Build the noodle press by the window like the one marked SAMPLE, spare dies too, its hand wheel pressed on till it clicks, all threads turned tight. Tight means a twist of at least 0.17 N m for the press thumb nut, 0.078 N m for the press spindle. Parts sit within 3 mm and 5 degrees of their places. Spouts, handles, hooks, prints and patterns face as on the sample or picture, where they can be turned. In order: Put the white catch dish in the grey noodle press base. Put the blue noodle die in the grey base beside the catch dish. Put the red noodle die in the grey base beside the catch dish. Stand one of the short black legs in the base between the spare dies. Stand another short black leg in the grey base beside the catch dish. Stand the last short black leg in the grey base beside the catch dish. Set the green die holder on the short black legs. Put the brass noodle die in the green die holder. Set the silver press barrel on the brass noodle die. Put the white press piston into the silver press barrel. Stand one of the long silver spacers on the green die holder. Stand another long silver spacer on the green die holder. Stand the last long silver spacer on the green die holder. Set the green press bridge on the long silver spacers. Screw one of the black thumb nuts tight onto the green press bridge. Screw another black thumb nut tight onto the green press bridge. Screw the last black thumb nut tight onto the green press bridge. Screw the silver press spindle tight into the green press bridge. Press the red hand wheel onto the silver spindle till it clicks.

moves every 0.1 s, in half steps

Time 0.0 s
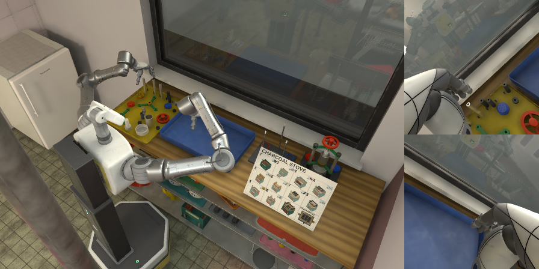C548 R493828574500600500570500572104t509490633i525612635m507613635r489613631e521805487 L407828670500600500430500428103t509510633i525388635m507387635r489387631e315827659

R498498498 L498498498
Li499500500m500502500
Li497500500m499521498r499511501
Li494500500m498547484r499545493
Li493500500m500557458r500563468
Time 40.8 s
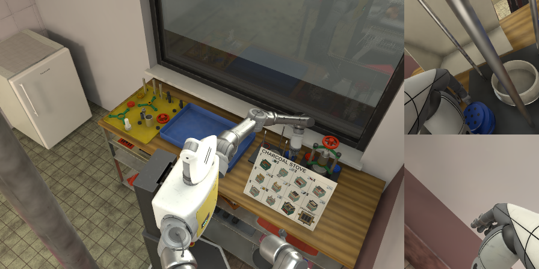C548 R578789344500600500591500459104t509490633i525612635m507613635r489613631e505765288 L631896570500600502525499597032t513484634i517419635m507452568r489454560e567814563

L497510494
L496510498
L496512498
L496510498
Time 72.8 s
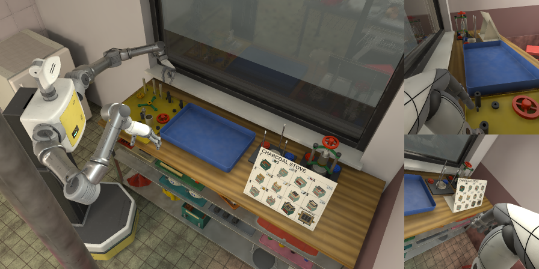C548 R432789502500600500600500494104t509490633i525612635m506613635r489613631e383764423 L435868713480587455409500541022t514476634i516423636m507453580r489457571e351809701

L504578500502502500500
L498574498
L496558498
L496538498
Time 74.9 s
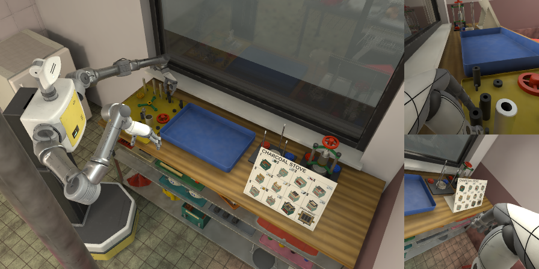C548 R432789501500600500600500494104t509490633i525612635m506613635r489613631e383764423 L436893712480587456409501542014t515471634i517429636m507453580r489457571e367821690

Li500506499
Lt500496500i500506500
Lt500496500
Lt500495499i500504499
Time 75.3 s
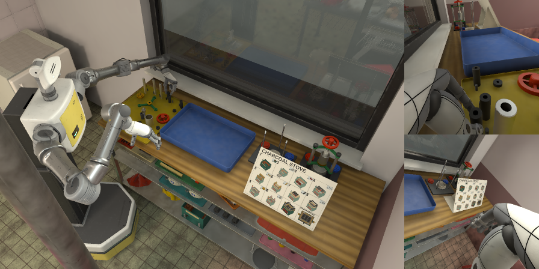C548 R432789501500600500600500494104t509490633i525612635m506613635r489613631e383764423 L436893712480588456409500542009t515469634i517434636m507453580r489457571e366821690

Lt501486496i502513495m500500497r500499497
Lt502477492i504521491r500500497
Lt502476491i504522490m500500496r500500497
L496492498t502474491i504524490m500500497r500500497
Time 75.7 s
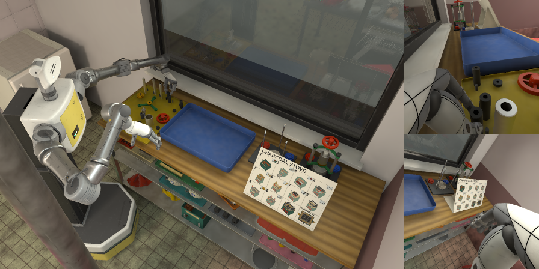C548 R432789502500600500600500494104t509490633i525612635m506613635r489613631e383764423 L436893712480588456409500542006t516467634i517436635m507453577r489456568e366821690

L496478498500496500500t502478493i504521492m500500497r500500497
L498458496500494500500t501486496i502513496m500500497r500500497
L503432492500490500500t501487496i502512496m500500497r500499497e442476534
L509412487500484498500t501489497i501511496m500500497r500499497
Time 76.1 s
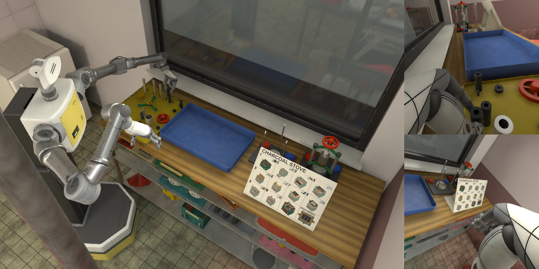C548 R432789502500600500600500494104t509490633i525612635m506613635r489613631e383764423 L436888712481588456408500540007t516467634i517435635m507452574r489456565e358819695

L519404476500480498500t501486496i502514495m500500497r500499497
L530406467498478500500t502483495i503516494m500500497
L541408460498476500500t502480494i503518493m500500497r500499498
L547412459498474498500t502478493i504521492m500499497
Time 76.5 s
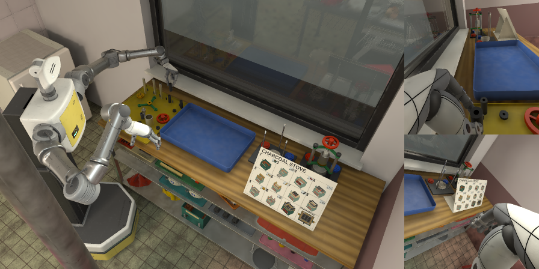C548 R432789501500600500600500494104t509490633i525612635m506613635r489613631e383765423 L443866706488588453403500524007t516467634i517435635m507452569r489455561e346810702

L545414457498472498500t502476492i504523491r500499499e484452516
L543414458500472500500t503475491i504524490
L543412458500472500500t502475491
L545412457498474498500t503476491i500524489
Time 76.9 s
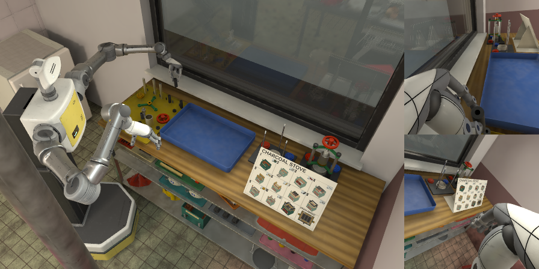C548 R432789502500600500600500494104t509490633i525612635m506613635r489613631e383765423 L453849697498588452400499504006t516466634i525436636m507451567r489454560e344799705

L545414457498476498500t503476491
L545416459500476498500
L543418460500478498500
L538424462500482498500
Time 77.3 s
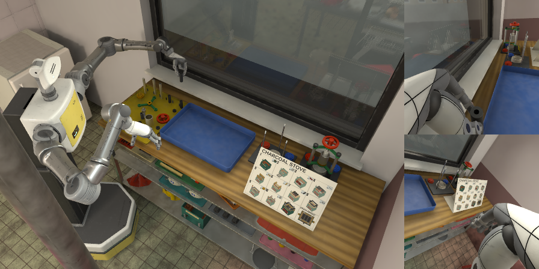C548 R432789501500600500600500494104t509490633i525612635m506613635r489613631e383765423 L462834690506588452401500489006t516466634i517436635m507451567r489454560e346789705

L528440469500488500500
L518462480500494500500
L507480491
L500492496498498498500t503482495i503517494
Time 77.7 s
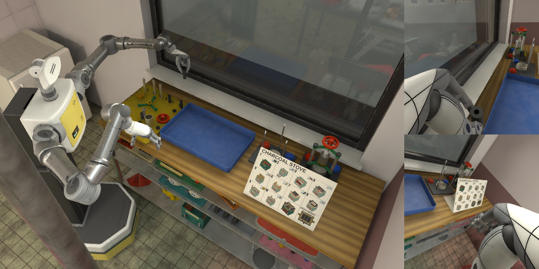C548 R432789501500600500600500494104t509490633i525612635m506613635r489613631e384764423 L468823684509588453402500482006t516466634i517436635m507451567r489454560e350787704

Lt502489497i501510496r500499500
hold
hold
Li502512497 B502499500
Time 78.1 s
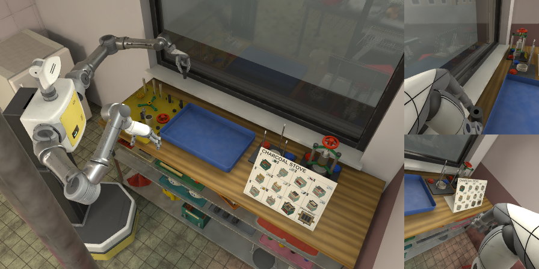C548 R432789502500600500600500494104t509490633i525612635m506613635r489613631e383764423 L468823684510587452402501481007t516466634i517435635m507451567r489453560e349787705

B507496500
B512493500
B517491500
B521489500
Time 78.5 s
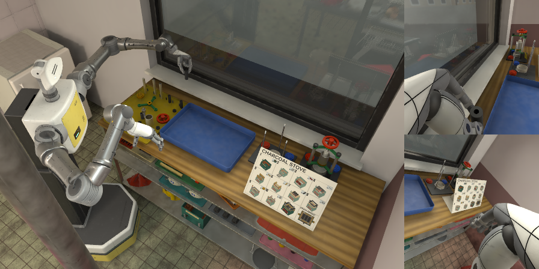C548 R435789500500600500600500494104t509490633i525612635m506613635r489613631e388765420 L471823682510587452402501481007t516466634i517434636m507451567r489453560e354787702

B526486499
B530483499
B534481499
B538479500
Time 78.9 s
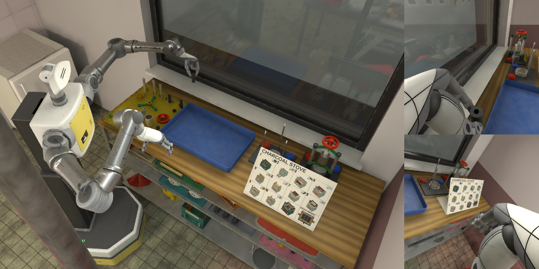C548 R447789491500600500600500494104t509490633i525612635m506613635r489613631e399765412 L485823674510587452402501481007t516466634i517434636m507451567r489453560e366787694

B542476500
B545474499
B548473499
B552472499
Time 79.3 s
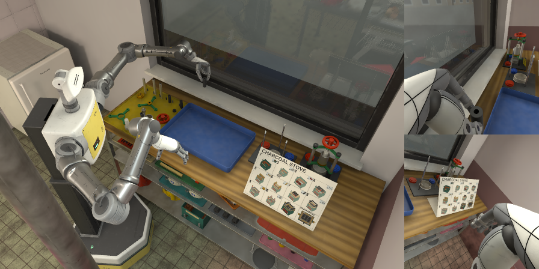C548 R466789479500600500600500494104t509490633i525612635m506613635r489613631e417765400 L503823662510587452402501481007t516466634i517434636m507451567r489453560e384787682

B554470499
B555469499
B557468499
B559468499
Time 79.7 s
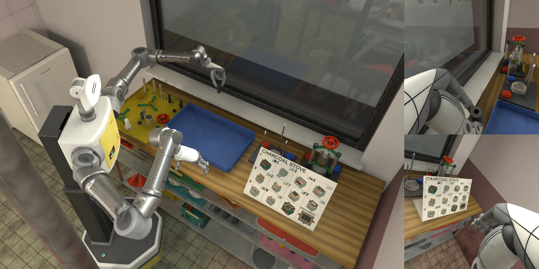C548 R488789464500600500600500493104t509490633i525612635m506613635r489613631e439765386 L526823647510587452402501482007t516466634i517434636m507451567r489453560e407787668

B559468499
B560467499
B560467499
B559467499
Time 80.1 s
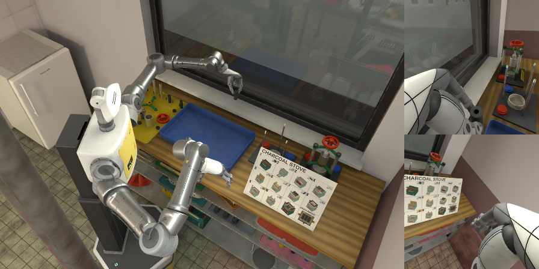C548 R512789448500600500600500493104t509490633i525612635m506613635r489613631e463764370 L551823631509587452402501482007t516466634i517434636m507451567r489453560e432787652

Lt502490498i502513496 B558467499
B557468499
B556469499
B554470499
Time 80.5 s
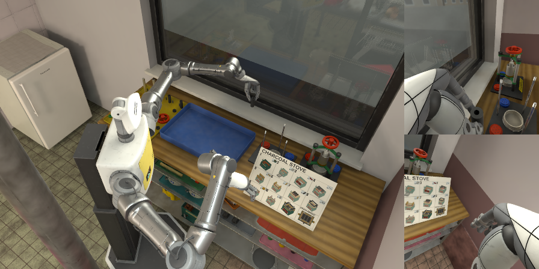C548 R535789432500600500600500493104t509490633i525612635m506613635r489613631e486764354 L574823615509587452402501482008t516467635i517435636m507451567r489453560e455787637

B552471499
B549473499
B545475499
B542477500
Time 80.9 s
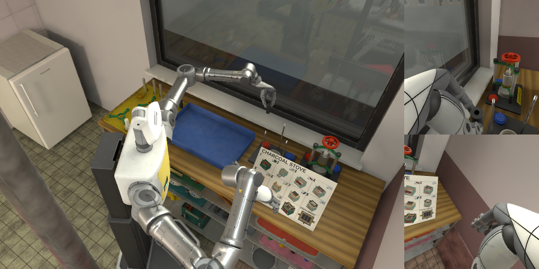C548 R555789419499600500600501492104t509490633i525612635m506613635r489613631e506764341 L595823601509587452402501482008t516467635i517435636m507451567r489453560e476787623

B539479500
B535481499
B530483499
B526485500
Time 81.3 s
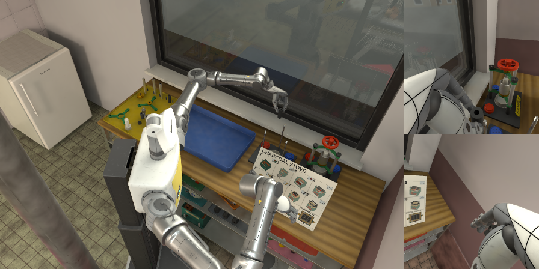C548 R570789409499600500600501492104t509490633i525612635m506613635r489613631e520764332 L610823591509587452402501483008t516467635i517435636m507451567r489453560e490787614

B521488500
B517491499
B512494499
B507496500
